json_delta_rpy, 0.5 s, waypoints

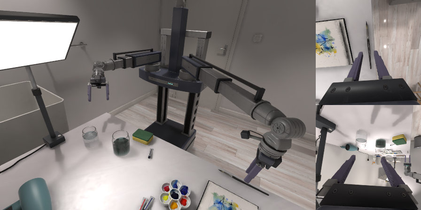R 694 -55 174, 56 67 -49, -77 64 0, 80. L 615 700 54, 0 -14 -99, -100 1 0, 34. Camera 1128 611 542, -74 -48 -48, -56 82 4

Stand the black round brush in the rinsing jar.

{"right": {"position": {"x": -0.1, "y": -0.5, "z": -10.0}, "rotation": {"roll": 0.2, "pitch": -0.2, "yaw": -0.1}}, "left": {"position": {"x": 0.3, "y": 0.6, "z": -11.5}}}
